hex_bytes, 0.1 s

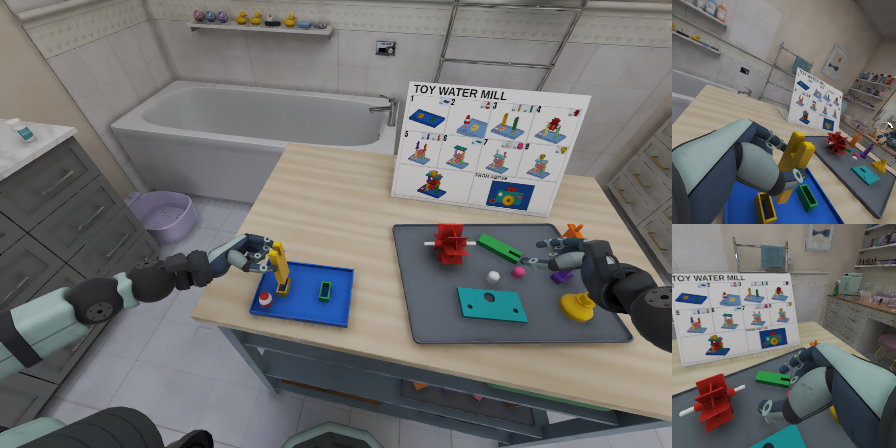R 352 397 289, -47 67 57, 78 1 62, 27, tips 12 12 104, 13 67 106, 6 36 62, -9 34 55. L -116 436 302, 95 25 -17, -18 0 -98, 16, tips 14 -20 104, 13 -59 105, 5 -38 53, -9 -36 47. Base. Head 12 48. Camera 549, 0 74 67, 100 0 0

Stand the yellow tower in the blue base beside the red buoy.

800800800800800800A9E8008008008008008008008008008008008007ED7F67FD800800800FE1800800800800800800800800800800800800800800800800800
